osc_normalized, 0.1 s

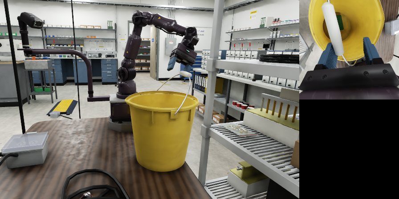R 361 171 367, 37 -42 -83, 0 -89 46, 59. Camera 1108 -112 451, -94 21 -25, 21 98 2

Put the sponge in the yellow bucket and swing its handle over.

[-0.003, -0.068, 0.025, 0.112, -0.003, 0.001, 0.16]
